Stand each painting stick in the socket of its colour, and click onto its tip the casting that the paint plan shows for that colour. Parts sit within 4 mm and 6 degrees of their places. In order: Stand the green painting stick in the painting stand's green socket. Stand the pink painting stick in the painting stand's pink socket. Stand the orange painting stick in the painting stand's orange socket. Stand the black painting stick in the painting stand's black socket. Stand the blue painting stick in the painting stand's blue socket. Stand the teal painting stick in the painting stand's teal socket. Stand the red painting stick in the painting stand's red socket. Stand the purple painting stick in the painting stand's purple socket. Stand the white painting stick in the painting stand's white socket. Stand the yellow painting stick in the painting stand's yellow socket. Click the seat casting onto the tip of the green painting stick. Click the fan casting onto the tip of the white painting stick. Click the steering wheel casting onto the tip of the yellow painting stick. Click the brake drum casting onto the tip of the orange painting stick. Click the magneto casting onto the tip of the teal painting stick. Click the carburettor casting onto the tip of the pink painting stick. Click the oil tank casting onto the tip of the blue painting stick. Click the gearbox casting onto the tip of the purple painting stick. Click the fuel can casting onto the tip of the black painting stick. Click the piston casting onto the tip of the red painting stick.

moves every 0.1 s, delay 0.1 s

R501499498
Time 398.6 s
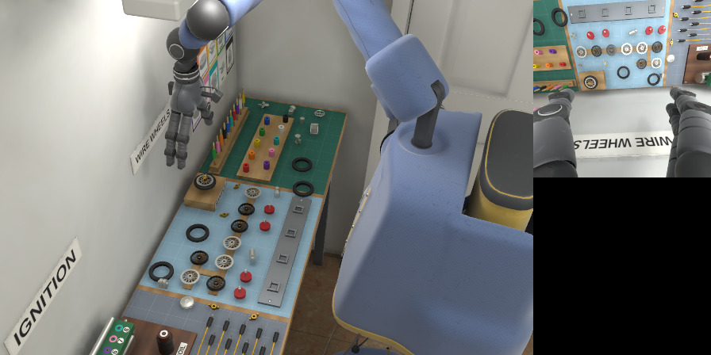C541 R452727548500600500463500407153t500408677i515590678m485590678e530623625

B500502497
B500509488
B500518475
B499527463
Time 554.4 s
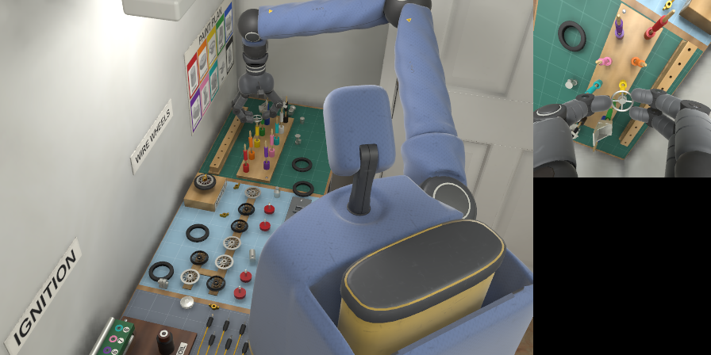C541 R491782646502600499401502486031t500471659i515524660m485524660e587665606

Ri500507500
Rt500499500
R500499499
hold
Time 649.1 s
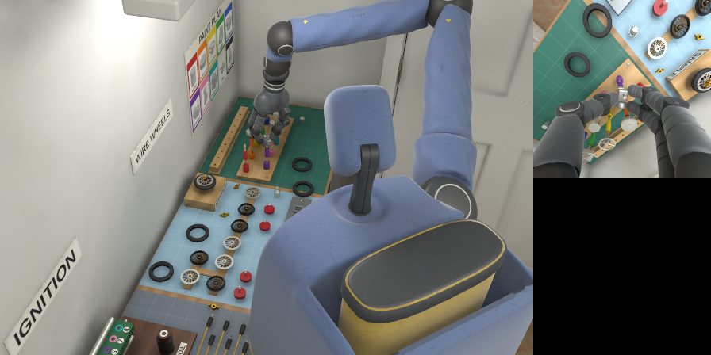C541 R499778618490600500412491453013t500483676i515518677m485518678e612665604

Rt500508497i500495498m500492498
hold
Rt500504499i500497500m500496499
Rt500501500i500499500m500500499
R500500498t500498500i500501500m500501500
Rt500497500i500503500m500503500
Rt500496500i500504500m500504500
Rt500491500i500508500m500508500
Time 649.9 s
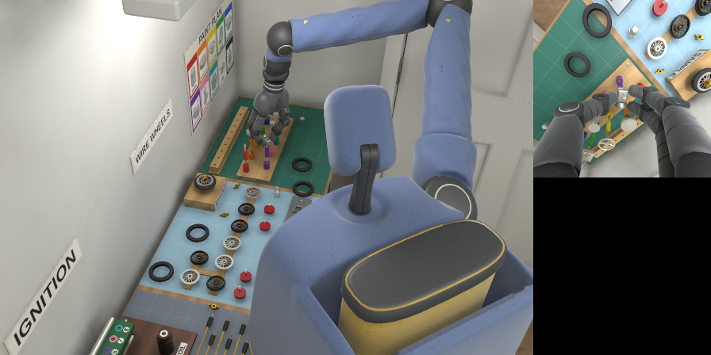C541 R499779618490600500412491453018t500480677i515520678m485521678e612665604

Rt500493500i500505500m500505500
Rt500495500
Ri500501500
hold
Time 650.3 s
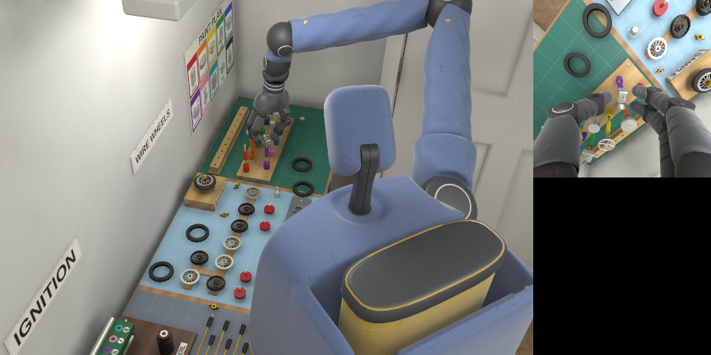C541 R499779618490600500412491453031t500473677i515526678m485526678e612665604

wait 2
R499485499e501493497
R500474497500499500500e503486493
R503482486500494499500
R506501475501488498500
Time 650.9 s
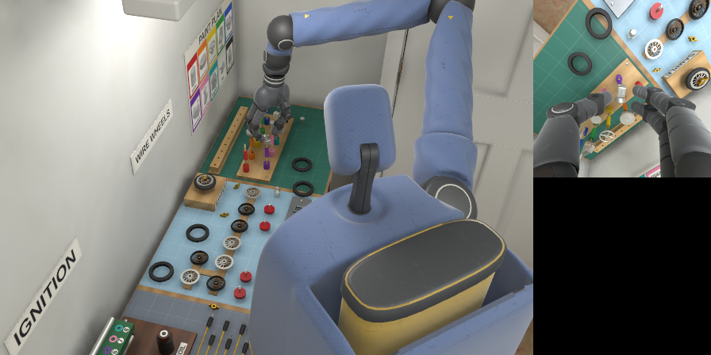C541 R499772616491600500414492449032t500472677i515526678m485526678e613661602

R508516468501484497500
R509523465501482496500
R509526462501481496500e492505504
R509527462500482496500e491504504
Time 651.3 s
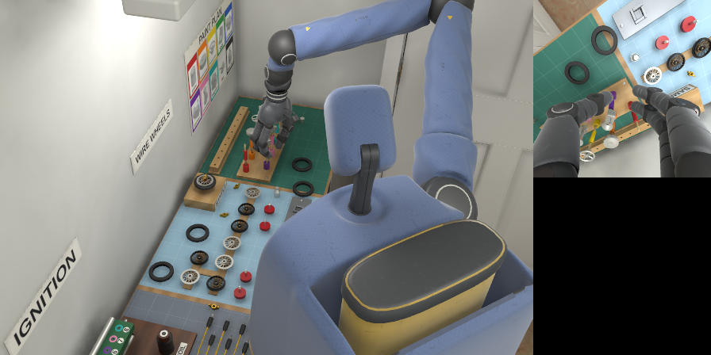C541 R504782601496600500430497429032t500472677i515526678m485526678e610662603

R509526463500482496500e490506505
R508526467500483497500e489509506
R505526478500490498500e492513508
R502525491e494515508
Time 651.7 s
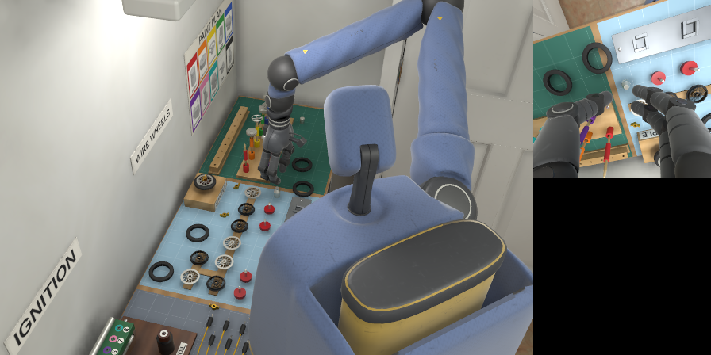C541 R507794589500600500447500415032t500472677i515526678m485526678e605665605

R501515498500500500500
R500504499
hold
hold
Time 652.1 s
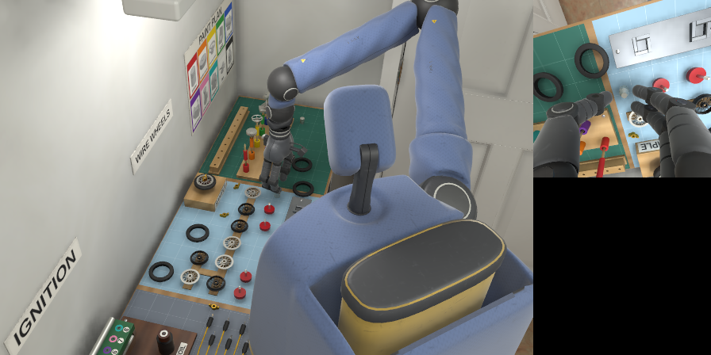C541 R507798588500600500447500415032t500472677i515526678m485526678e604667606

R499508499t500504500i500496500m500495500
R499517500t500503499i500499500m500497499
R499520500t500506498i500496499m500495498
R499517499t500501500i500499500m500499500
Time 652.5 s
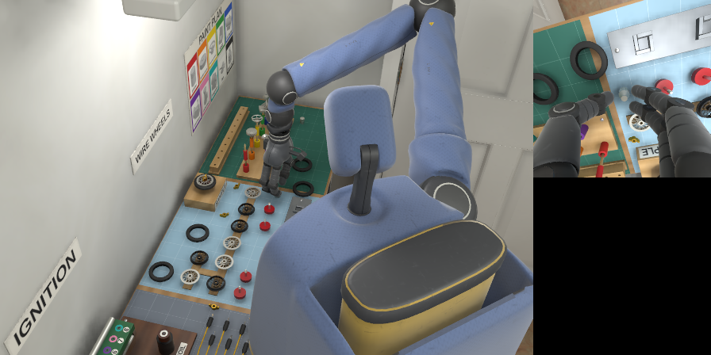C541 R507804589500600500447500415025t500476676i515524678m485522678e602671608

R500509499t500502500i500498500m500498500
R500502498t500500501i500498501m500500501
Rt500501500i500499500m500499500
Rt500499500m500501500
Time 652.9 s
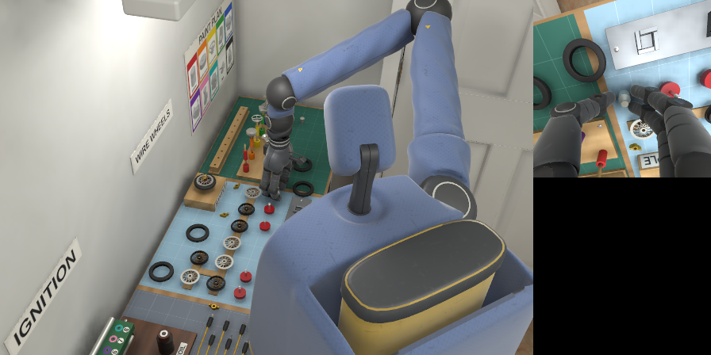C541 R507807589500600500447500415022t500477676i515522678m485522678e602673609

Rt500503500i500496500m500496500
Rm500495500
Rt500504500i500496500
Rt500504500i500495500m500495500
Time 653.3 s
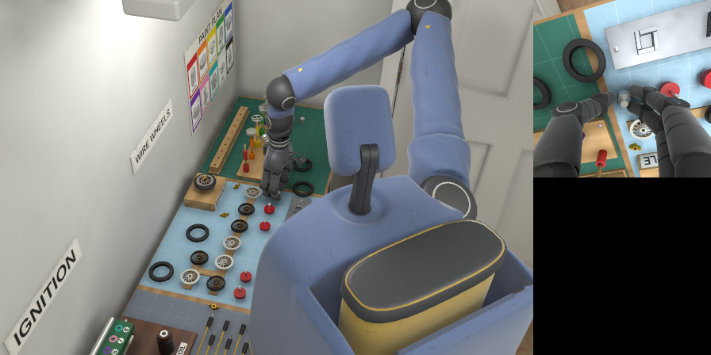C541 R507807589500600500447500415015t500481676i515518678m485517678e602673609

Rt500504500i500495500m500495500
Rt500504501i500495500
Rt500504498i500497498m500496498
Rt500514493i500490495m500489495
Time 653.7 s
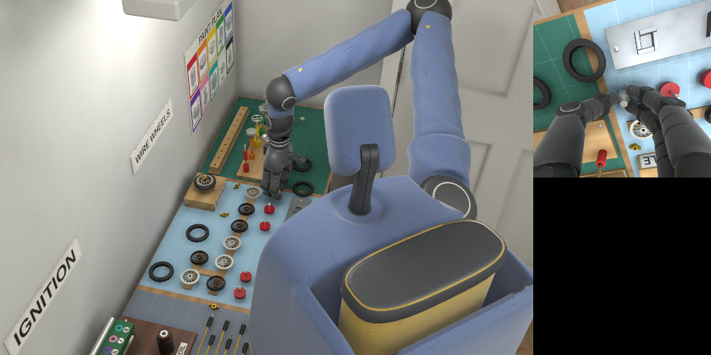C541 R507807589500600500447500415010t500483677i515514678m485515678e602673609

R500497499t500518491i500487494m500485493
R500486499t500515493i500490496m500487494e504492496
R499473499t500516493i500489496m500485494e507484493
R499462499e511479490
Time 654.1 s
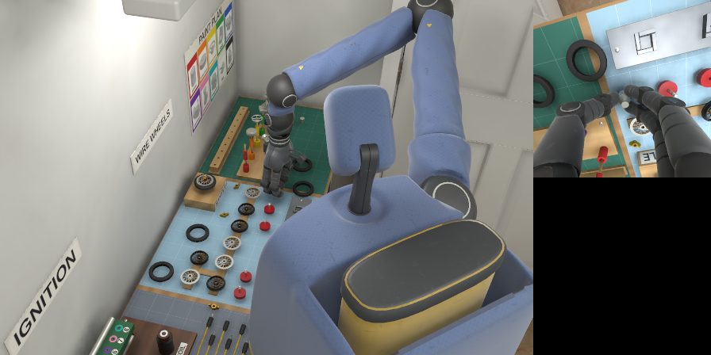C541 R507801589500600500447500415006t500485675i515512676m485514677e603669607

R500455500t500518492i500488495m500483493e513477488
R500451506t500520490i500486494m500481492e515476487
R501451514t500522489i500484493m500479491e515477486
R502456524499499500500t500523488
